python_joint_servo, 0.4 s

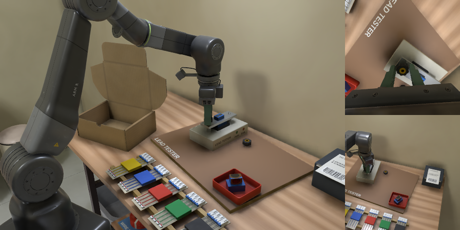R joints 18 37 74 0 69 -130, 549 -229 98, -1 0 -100, 93 37 0, 33. Torso joints 343. Camera -302 -662 573, 75 50 -43, 54 -84 -5
arm.servo_j([0.316, 0.642, 1.297, -0.001, 1.207, -2.268])
arm.gripper.move(0.033)
torso.move(0.343)

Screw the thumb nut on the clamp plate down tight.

arm.servo_j([0.319, 0.642, 1.294, 0.006, 1.210, -2.676])
arm.gripper.move(0.020)
